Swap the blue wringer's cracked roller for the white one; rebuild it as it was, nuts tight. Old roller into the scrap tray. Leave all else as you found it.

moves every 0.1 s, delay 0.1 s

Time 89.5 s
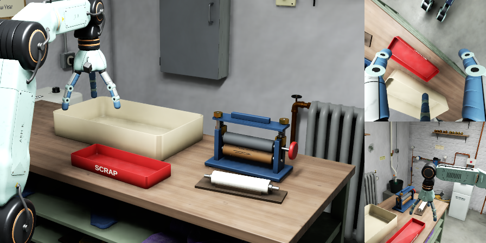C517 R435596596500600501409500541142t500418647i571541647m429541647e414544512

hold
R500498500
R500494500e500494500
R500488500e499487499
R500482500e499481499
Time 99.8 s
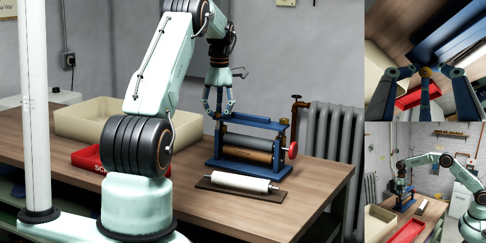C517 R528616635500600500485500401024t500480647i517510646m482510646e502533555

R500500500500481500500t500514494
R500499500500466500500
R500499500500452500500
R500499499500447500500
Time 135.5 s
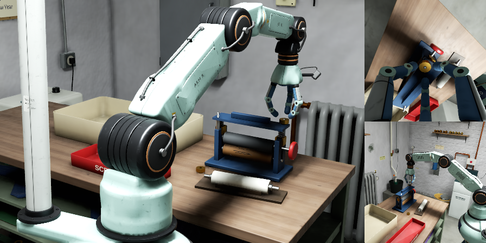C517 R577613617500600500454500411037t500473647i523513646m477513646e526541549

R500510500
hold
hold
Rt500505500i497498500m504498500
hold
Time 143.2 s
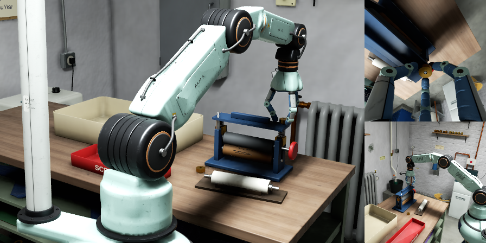C517 R577615617499600500592501462036t500474647i522513646m478513647e526542549

R500500500500555500500
R500500500500554500500
R500500500500555499500
R500500500500554499500
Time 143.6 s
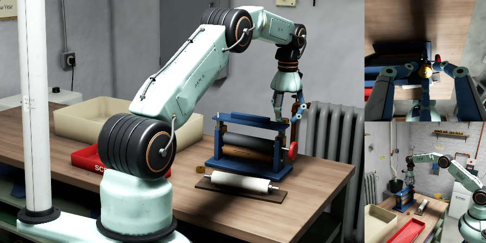C517 R577615617500600500533500406036t500474647i522513646m478513647e526541549

R500500500500554500500
R500500500500543500500
R500500500500521500500
hold
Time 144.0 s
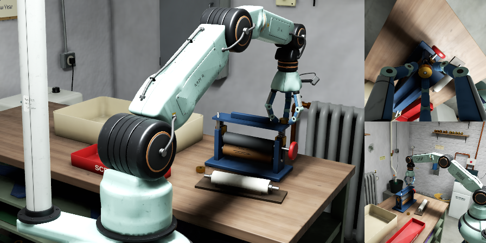C517 R577615617500600500458501409036t500474647i522513646m478513647e526541548

hold
R500500500499500500500t500505500i497498500m504497500
hold
R500500500500500500500t500505500i496498500m504497500
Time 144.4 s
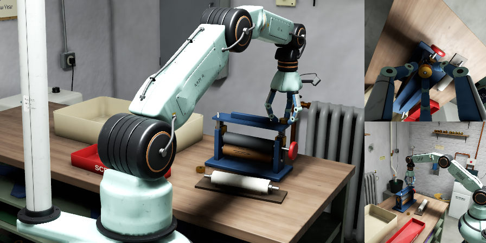C517 R577615617500600500454500411035t500475647i522513646m478513647e526541549

Rt500505500i496498500m504497500
Rt500500499m501500500
Rt500500499i496498500
Rt500506498i496497498m506496497
Rt500512496i490494495m513493494
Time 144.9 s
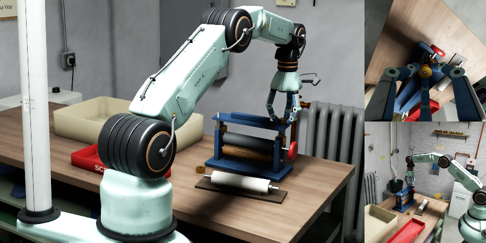C517 R577615617500600500454500411027t500478647i518511647m481511647e526541549

R500500500500499500500m513492494
R500500500500492500500i490494495
R500500500500482500500
R500500500500467500500
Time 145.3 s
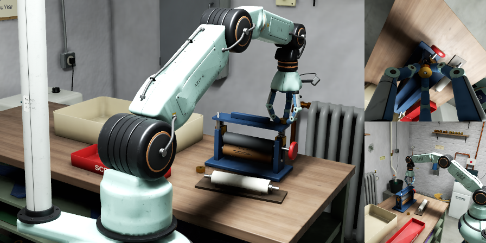C517 R577615617500600500462500408024t500480647i517510646m482510647e526541549

R500500499500453500500m513492494
R500500499500447501500t500511495i489493494m514492493
R500500500500447501500t500513494i487492493m515491492
R500499500500446500500t500514494i485491492m516490491
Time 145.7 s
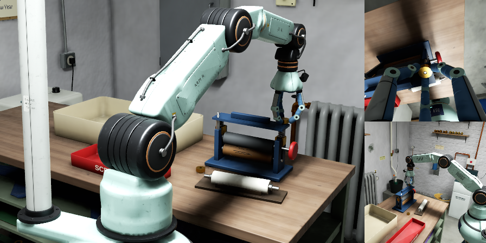C517 R577615617500600500530500405024t500480647i517510646m483510647e526541549

R500499500500445500500
R500500499500445500500
R500499499500445501500
R500499500500447501500
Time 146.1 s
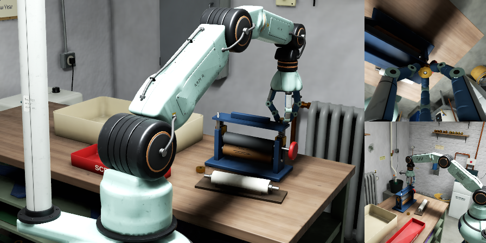C517 R577615617500600500591500458024t500480647i517510646m483510646e526541549

R500500500500446500500
R500499499501445500500
R500499500500445501500
R500500500500446501500
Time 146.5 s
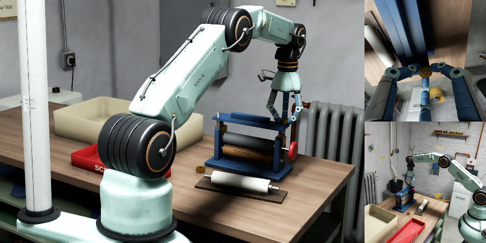C517 R577615617500600500593500538024t500481647i517510646m483510646e526541548

R500499500500445500500
R500499500500446500500
R500500500500445500500
R500500500500446500500
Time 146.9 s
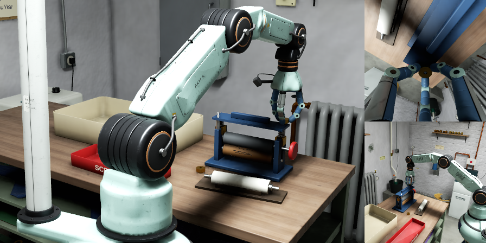C517 R577615617500600500534500594023t500480647i517510646m483510646e526542549

R500499500500446500500
R500499500500446501500
R500499500500445501500
R500500500500446500500
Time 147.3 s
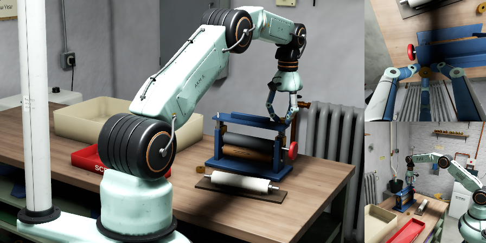C517 R577615617500600500455500589024t500480647i517510646m483510646e526542549

R500500500500445500500
R500499500500446500500
R500499500500447500500
R500499500500446500500
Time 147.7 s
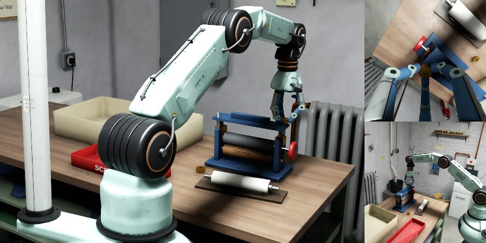C517 R577615617500600500403500526024t500481647i517510646m483510646e526542549

R500499500500446501500
R500499500500446501500
R500500499501448500500
R499499499501466500500
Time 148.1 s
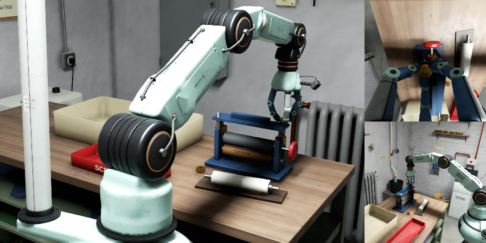C517 R577615617500600500415500448023t500481647i517510646m483510646e526542549

R500499500500488500500
R500500500
hold
Rt500511495i488492493m513491493
Rt500504498i495497498m505497498
R500499500500502500500t500499500i501500500m499500500
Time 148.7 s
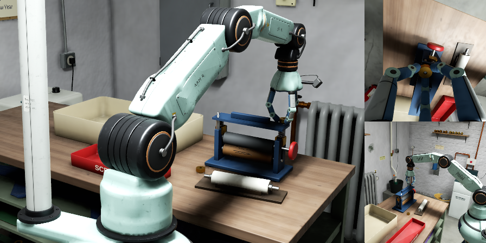C517 R577615617500600500427500432024t500480647i517510646m483510646e526541549

R500499500500508500500t500497500i502502500m497502500
R500500500500515500500t500496500i504503500m496502500
R500500500500530500500t500496500
R500500500500546500500i502501500
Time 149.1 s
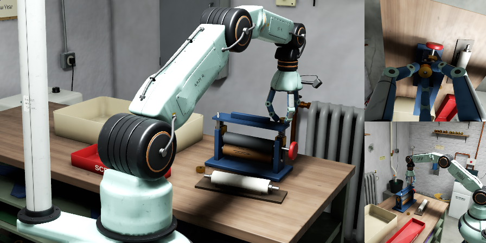C517 R577615617500600500416501446031t500477647i520512646m480512647e526541549

R500500500499552500500i501500500
R500500500499553500500i501500500
R500500500500555500500
R500500500500554500500
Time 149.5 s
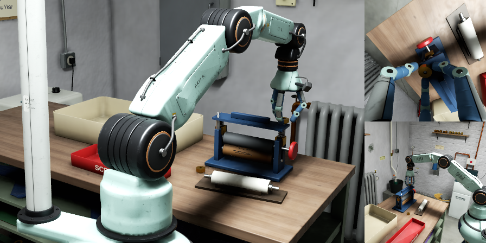C517 R577615617500600499401500512034t500475647i522513646m478512647e526542549

R500500500500554500500
R500501500500554499500
R500500500500554499500
R500500500500555500500
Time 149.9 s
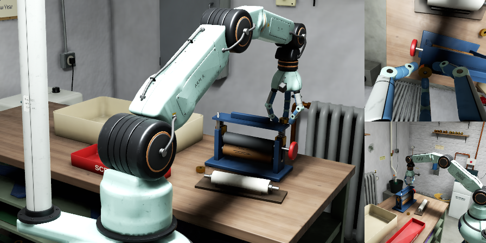C517 R577615617500600500442500581035t500475647i522513646m478512647e526541549

R500500500500555500500
R500500500500555500500
R500500500500554500500
R500500500500553500500
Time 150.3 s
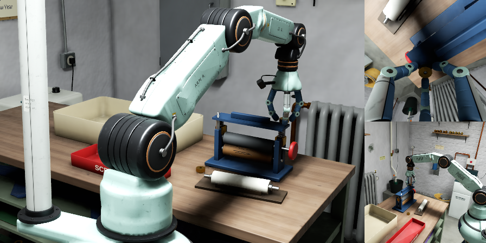C517 R577615617500600500522500598035t500475647i522513646m478512647e526541549

R500500500500554500500
R500500500500554500500
R500500500500555500500
R500500500500555500500
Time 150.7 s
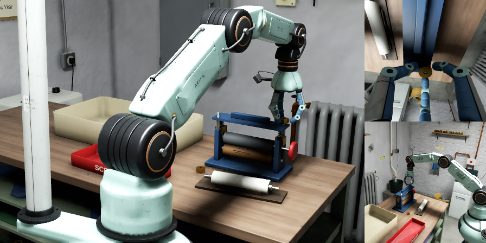C517 R577615617500600500586500551035t500475647i522513646m478512647e526541549

R500500500500554500500
R500500500500553500500
R500500500500555499500
R500499499499555499500
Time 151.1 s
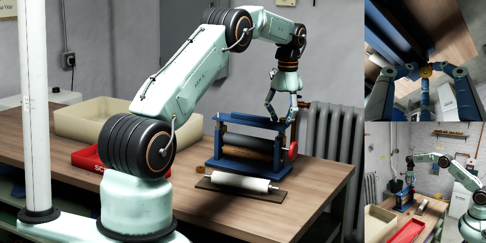C517 R577615617500600500596501471035t500475647i522513646m478512647e526541549

R500499499500554500500
R500500500500554500500
R500500500500554500500
R500501500500554500500
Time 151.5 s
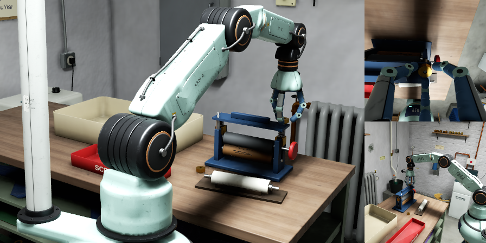C517 R577615617500600500542500409035t500475647i522513646m478512647e526541548

R500500500500555499500
R500500500499552499500
R500500500500532500500
R500500500500511500500
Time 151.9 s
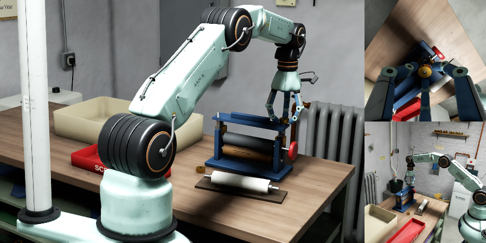C517 R577615617500600500458500409035t500475647i522513646m478512647e526541548

R500500500500502500500
hold
Rt500506500i497498501m505497500
hold
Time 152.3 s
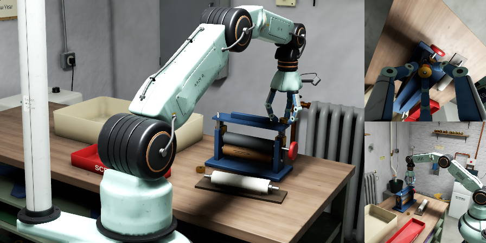C517 R577615617500600500454500411035t500475647i522513646m478512647e526541548

Rt500506500i496498500
Rt500501500i495497500m505497500
Ri495497499m501500499
Rt500500499i495497500
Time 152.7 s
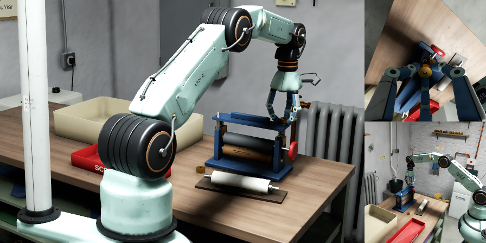C517 R577615617500600500454500411026t500479648i519511647m482510647e526541549

R500500500t500508497i495497497m507496496
Rt500512495i490495494m513492494
R500500500500499500500t500513495i489494494m514492494
R500499500500492500500i489494494m513492494
R500499500500483500500
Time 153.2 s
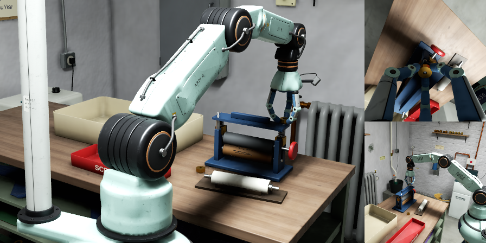C517 R577615617500600500454500411024t500480647i517510646m483510646e526541548

R500499500500467500500
R500499500500453500500
R500499499500448500500i489492494m514492493
R500499499500447501500t500513495i487491493m515491492
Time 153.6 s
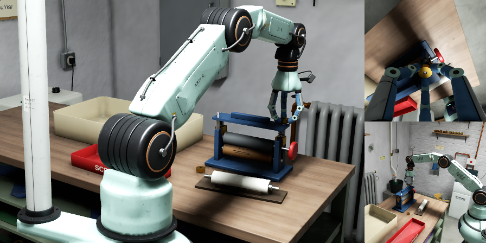C517 R577615617500600500501500400023t500480647i517510646m483510647e526541549

R500499500500445501500t500514494i485490492m517490491
R500499500500445500500t500515493i484490491m517489491
R500499499501446500500
R500499499500445500500
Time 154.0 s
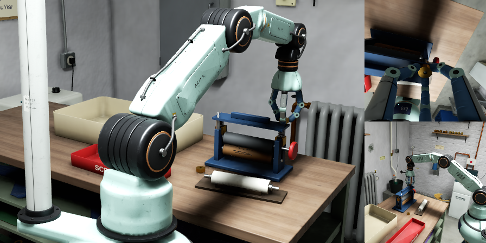C517 R577615617500600500573500432023t500480647i517510646m483510647e526541549

R500499499500445500500
R500499500500447501500
R500499499500446501500
R500499499500446500500
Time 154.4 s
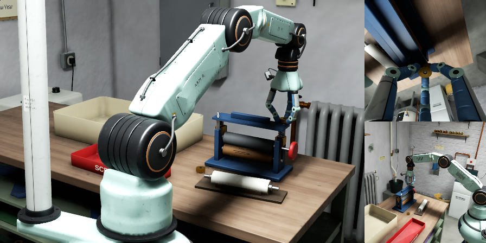C517 R577615617500600500600500508023t500480647i517510646m483510647e526541549

R500499499500446500500
R500499499500445500500
R500499499500447501500
R500499499500445501500
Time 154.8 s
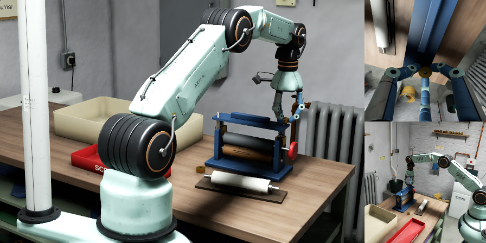C517 R577615617500600500562500579023t500481647i517510646m483510647e526541549

R500499499500445500500
R500499499500445500500
R500499500500446500500
R500499500500446500500
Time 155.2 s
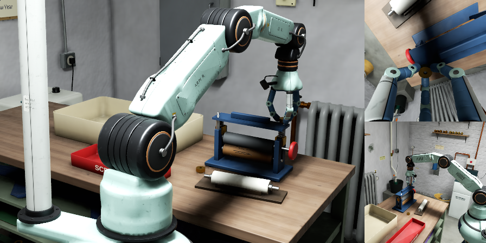C517 R577615617500600500483500599023t500481647i517510646m483510647e526541549

R500499499500446501500
R500499499500446501500
R500498500500446500500
R500498500500445500500
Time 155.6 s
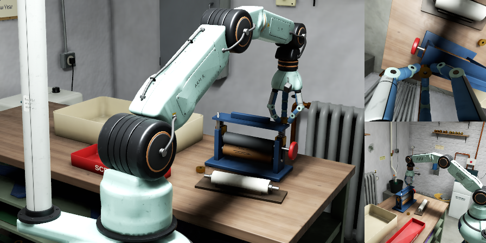C517 R577615617500600500417500555023t500481647i516510646m483510647e526541549

R500498500500445500500
R500497499500445500500
R500497499500446500500
R500497500500448500500
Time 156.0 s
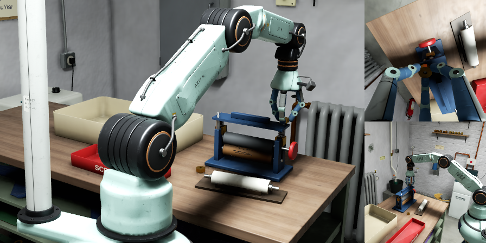C517 R577615617500600500403500476023t500481647i516510646m483510647e526541549

R500497500500466500500
hold
R500497500500498500500
hold
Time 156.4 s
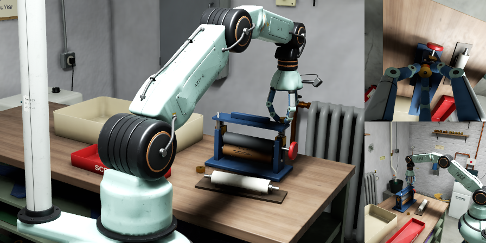C517 R577615617500600500427500432023t500481647i516510646m483510647e526541549

R500500500
hold
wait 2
R500498499t500512495i486490492m516490491
R500497499500502500500t500506498i494495497m508495497
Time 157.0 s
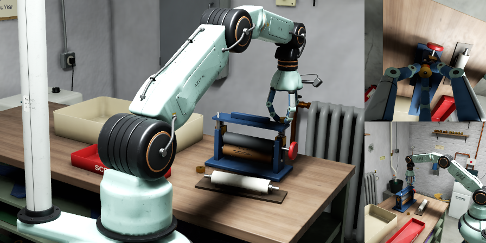C517 R577615617500600500427500432023t500481647i516510646m483510647e526541549

R500497500500508500500t500499500i501500500m500501500
R500497500500517500500t500498500i502502500m498501500
R500498500500533500500t500496500i503503500m496502500
R500500499500546500500t500495499i504503499m495502499
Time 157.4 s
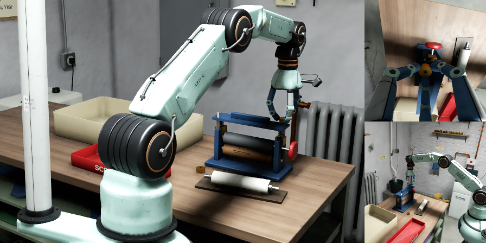C517 R578614617500600500415500448028t500478647i519511647m481512648e526541549

R500501499500552500500t500495499i504503500
R500501500500554500500t500498499i503501500m498501499
R500501500500554500500i501500500
R500500500499553500500
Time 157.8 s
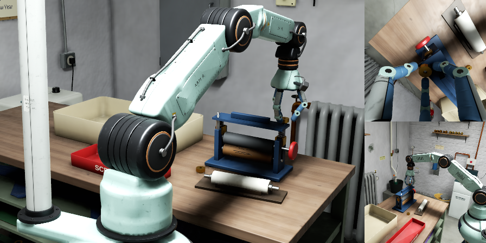C517 R577614617500600500403500525036t500474646i522513646m477513647e526541548

R500500500499554500500
R499501500500555499500
R499501500500555499500
R500499500500555500500
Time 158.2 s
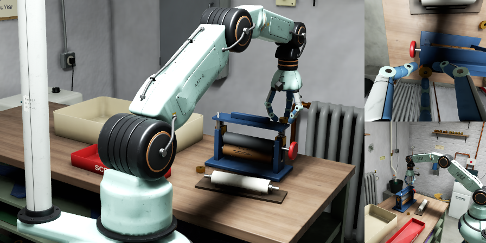C517 R577614617500600500453500588036t500474646i522513646m477513646e526541549

R500500501500554500500
R501500500500554500500
R500500500500554500500
R500500500500554500500
